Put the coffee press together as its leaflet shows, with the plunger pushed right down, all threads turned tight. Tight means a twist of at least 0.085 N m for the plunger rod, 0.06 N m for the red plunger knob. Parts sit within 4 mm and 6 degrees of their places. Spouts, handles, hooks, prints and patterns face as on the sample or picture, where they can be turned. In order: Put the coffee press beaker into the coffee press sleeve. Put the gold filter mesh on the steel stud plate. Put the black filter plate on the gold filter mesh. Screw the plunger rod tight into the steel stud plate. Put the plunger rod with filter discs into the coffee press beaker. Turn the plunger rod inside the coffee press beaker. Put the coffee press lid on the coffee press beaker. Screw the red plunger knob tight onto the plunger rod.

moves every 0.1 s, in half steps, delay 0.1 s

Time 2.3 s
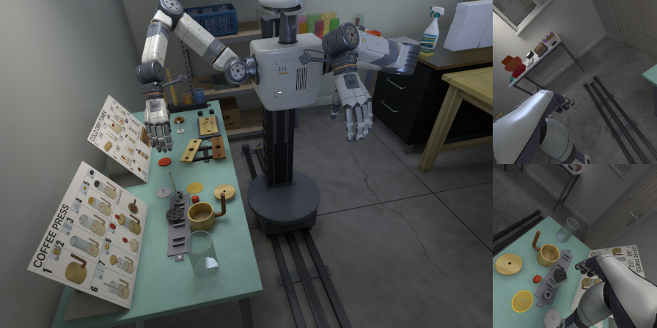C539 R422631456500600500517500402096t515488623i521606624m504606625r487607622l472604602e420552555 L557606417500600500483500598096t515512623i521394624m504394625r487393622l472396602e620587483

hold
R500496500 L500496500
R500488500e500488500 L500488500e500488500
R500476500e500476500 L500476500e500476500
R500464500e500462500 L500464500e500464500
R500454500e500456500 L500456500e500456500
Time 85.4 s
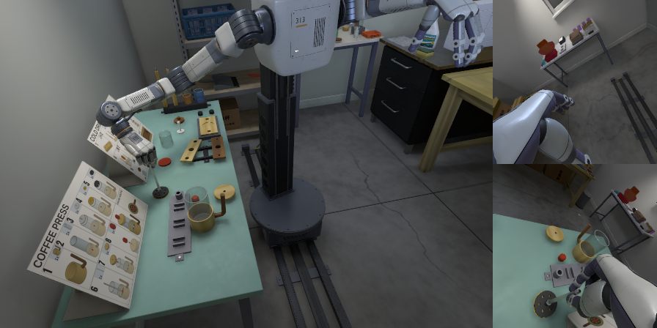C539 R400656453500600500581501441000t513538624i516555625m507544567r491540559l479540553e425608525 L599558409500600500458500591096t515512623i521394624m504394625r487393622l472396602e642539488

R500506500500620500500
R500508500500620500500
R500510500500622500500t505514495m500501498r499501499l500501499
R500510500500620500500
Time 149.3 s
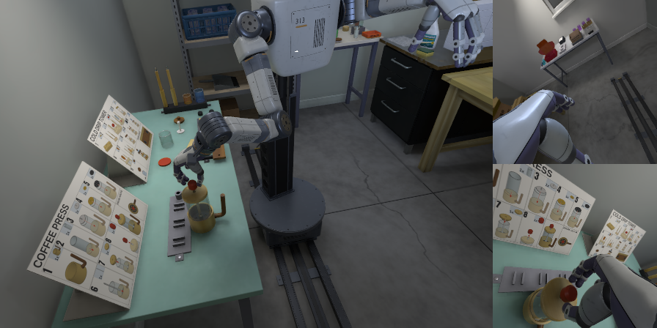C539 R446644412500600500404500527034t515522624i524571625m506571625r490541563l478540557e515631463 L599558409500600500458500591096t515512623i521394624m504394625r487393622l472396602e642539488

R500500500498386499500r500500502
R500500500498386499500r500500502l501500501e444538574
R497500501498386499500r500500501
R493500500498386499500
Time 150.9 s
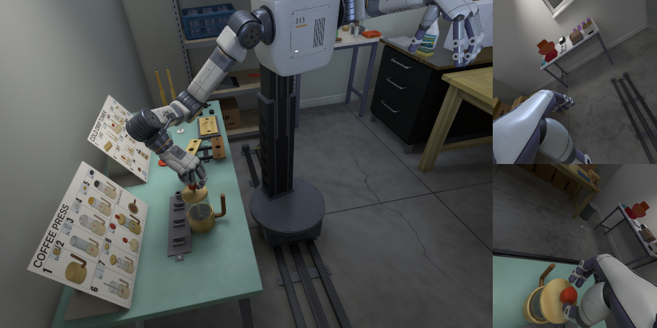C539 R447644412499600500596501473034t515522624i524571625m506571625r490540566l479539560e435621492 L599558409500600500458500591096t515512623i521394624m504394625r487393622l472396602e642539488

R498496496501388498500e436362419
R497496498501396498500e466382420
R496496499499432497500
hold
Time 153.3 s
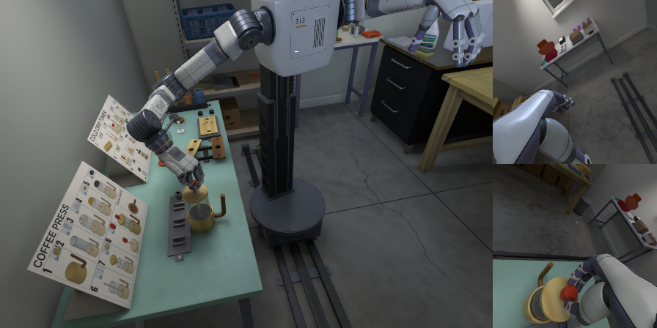C539 R446645412500600501584500446019t514528624i524563625m506560624r490540562l479540556e421605499 L599558409500600500458500591096t515512623i521394624m504394625r487393622l472396602e642539488

R500506500499614502500r500500497l500500498
R501506503500614500500e537548549
R502506501500614500500r500501497l500501498
R502506501500616500500
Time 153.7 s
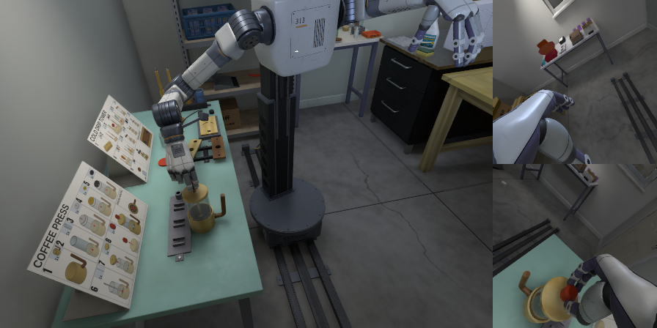C539 R446645412500600501522500403019t514528624i524563625m506560624r490540559l479540553e426613513 L599558409500600500458500591096t515512623i521394624m504394625r487393622l472396602e642539488

R503506499499616502500
R503506499500614500500t504526491i497486496r499501499l500501499
R503506499502614501500
R501506498502616501500
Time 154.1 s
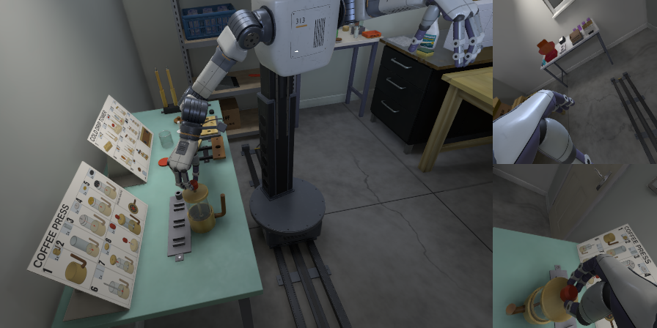C539 R446645412501600499448500415019t514528624i523563625m506560624r490541557l478541552e437625511 L599558409500600500458500591096t515512623i521394624m504394625r487393622l472396602e642539488

R503506499502610501500i498486495r500502499l500501499
R503506499502588501500
R503504499503558499500e551520445
R501504498503540499500e605544454
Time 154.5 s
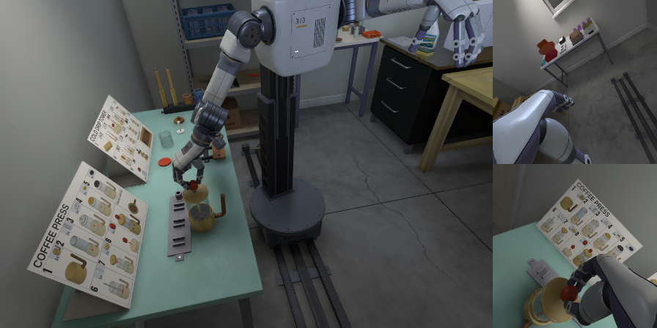C539 R446645412500600498406499465019t514528624i523563625m506560624r490543556l478542551e449633495 L599558409500600500458500591096t515512623i521394624m504394625r487393622l472396602e642539488

R501506498503536499500e638552454
R507506500503536499500e642540452
R506506499504536501500e616518452
R504506498503558499500e634502430
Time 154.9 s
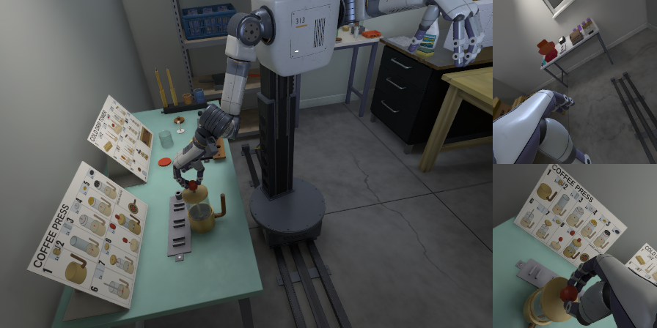C539 R446645412500600499401500490019t514528624i523563625m506560624r490543556l478542551e471641487 L599558409500600500458500591096t515512623i521394624m504394625r487393622l472396602e642539488

R501506498503586499500e660478399
R507506497503606499500e663450380
R509506497503614499500e637422372
R508506496503614499500e604400375
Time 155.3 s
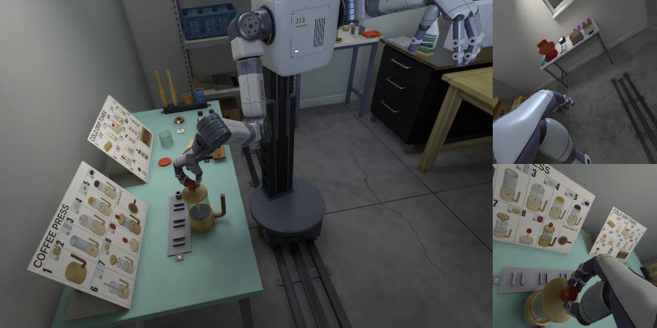C539 R446645413500600499412501547019t514527624i523563625m506560624r490543556l478542551e498637470 L599558409500600500458500591096t515512623i521394624m504394625r487393622l472396602e642539488

R505506496503612499500e570386379
R506506494503582499500e538408413
R506506494503540499500e514452457
hold
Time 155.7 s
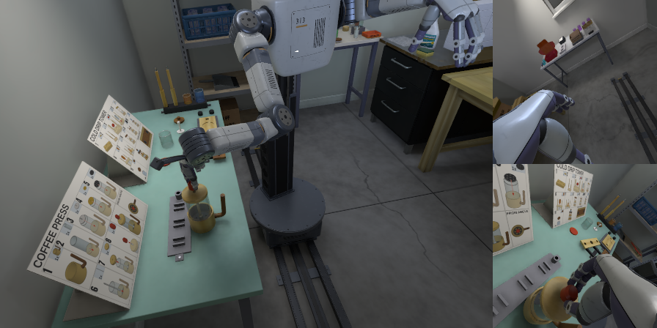C539 R447645412499600500458500591019t514528624i523563625m506560624r490543556l478542551e514618448 L599558409500600500458500591096t515512623i521394624m504394625r487393622l472396602e642539488

hold
hold
R501502496t503518495i499491497m500493497
R501500496t501504499i500498499m500498499e509488494
R501494496t500498500i500501500m500501500e512482489
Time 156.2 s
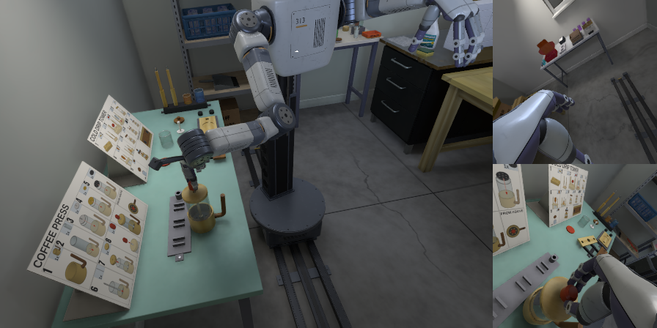C539 R447645412499600500460500592019t514527624i523563625m506560624r490543556l478542551e514616446 L599558409500600500458500591096t515512623i521394624m504394625r487393622l472396602e642539488

R502490497499492497500t500497500i500503500m500503500e521480490
R499490497498454499500t500494500i499507500m500508500r500499501l500500501e532506516
R498492499500414500500i500507500m500510500r500498504l500498503e516560563
R499496502500390500500t501498500m500507501r500499503l501498505e477606604
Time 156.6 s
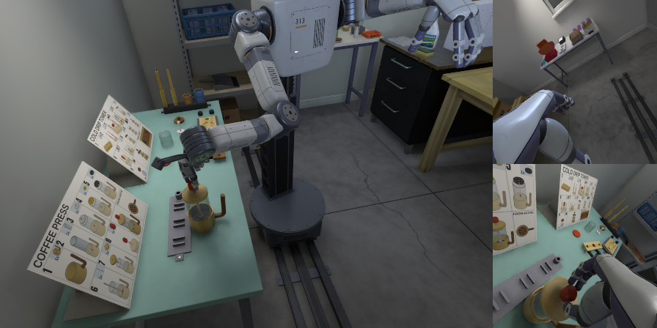C539 R446644412500600500444501583030t514522624i523569625m506566624r490543556l478542551e518614446 L599558408500600500458500591096t515512623i521394624m504394625r487393622l472396602e642539488

R501500503500384500500r500498506l500499503e448614619
R499502502500382500500t501501500m501501500r500500504l501498503e444592614
R498502499500382500500r500500504l501498503e449570603
R499500497500382500500t500501500r500500502l501499504
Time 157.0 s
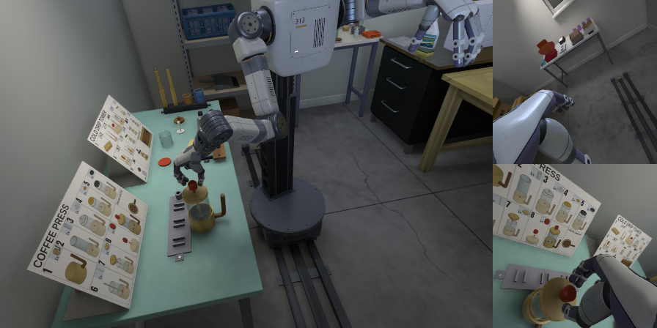C539 R446644412500600500402500519035t515522624i524572625m506571625r490541563l478539556e511634467 L599558409500600500458500591096t515512623i521394624m504394625r487393622l472396602e642539488

R501498498498382499500i500499500r500500502e446542582
R500498500498384499500r500500502
R497498501498384499500
R496500499498382499500r500499501
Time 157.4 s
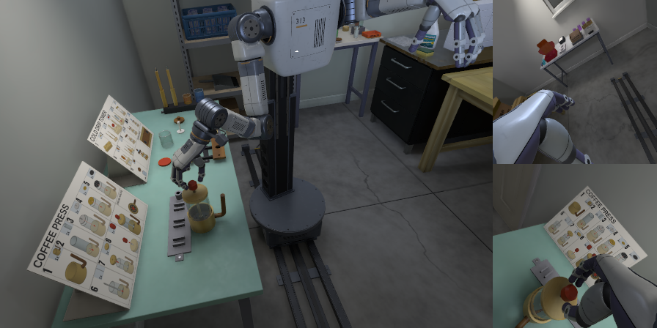C539 R447644412500600501418500443034t515522624i524571625m507572625r490541565l479539559e501643483 L599558409500600500458500591096t515512623i521394624m504394625r487393622l472396602e642539488

R497500498498382499500
R497500498498384499500
R497498498499384497500
R497498498499384497500
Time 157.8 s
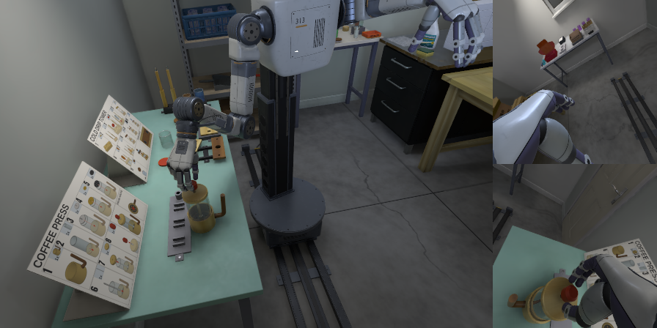C539 R446644412499600501484500401034t515522624i524571625m507572625r490540566l479539559e483644492 L599558409500600500458500591096t515512623i521394624m504394625r487393622l472396602e642539488

R497498498499382497500e380464500
R497500498499384497500e351442515
R498498499499384497500e338420513
R497498501501386498500e349402496
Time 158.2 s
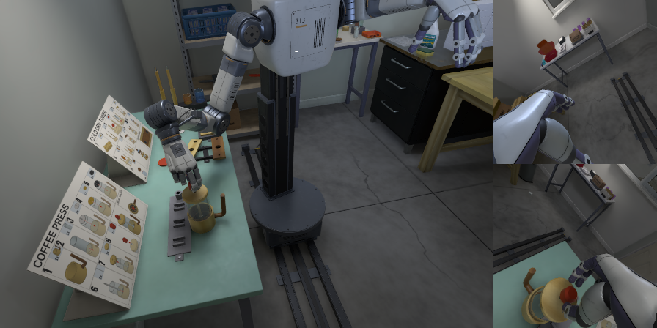C539 R446644411499600500560501420034t515522624i524571625m507572625r490540566l479539559e458638494 L599558409500600500458500591096t515512623i521394624m504394625r487393622l472396602e642539488

R498498499501384498500e365384476
R499498497501384498500e384372455
R499498497501386498500e406364438
R498498496501388498500e431360423
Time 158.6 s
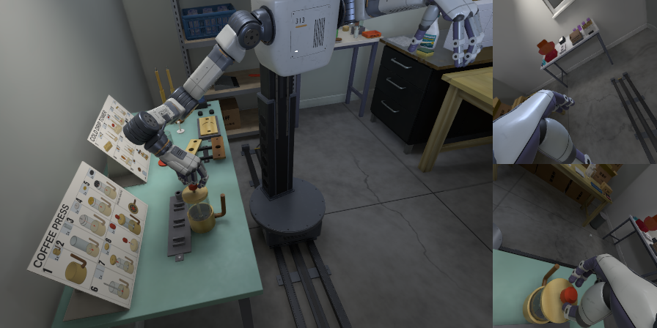C539 R447644412499600500599501487034t515522624i524571625m507572625r490540566l479539559e431616491 L599558409500600500458500591096t515512623i521394624m504394625r487393622l472396602e642539488

R497498498501394498500e455366420
R496496499501428498500
R496496499499468497500
hold
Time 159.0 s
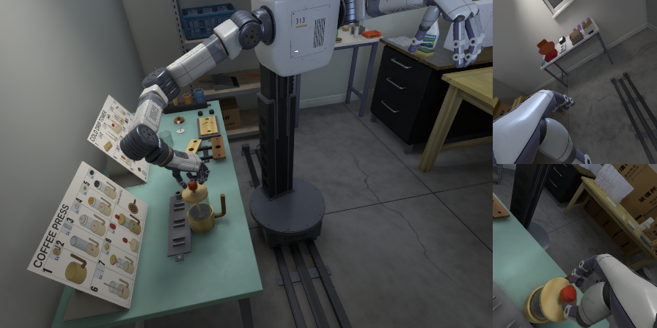C539 R447644411500600500589500545034t515522624i524571625m507572625r490540566l479539559e421592477 L599558408500600500458500591096t515512623i521394624m504394625r487393622l472396602e642539488

hold
hold
R500502500t500504500i500495500m500496500
R503504499
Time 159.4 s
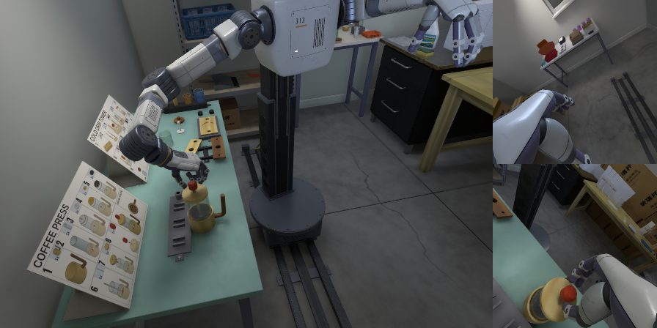C539 R446644411500600500589500546033t515522624i524571625m507572625r490540566l479539559e421592476 L599558409500600500458500591096t515512623i521394624m504394625r487393622l472396602e642539488

Rt500504500i500495500m500496500
R500502500t500504500i500495500m500496500
Ri500495500m500496500
R500502500500502500500t500499500i500500499m500496500
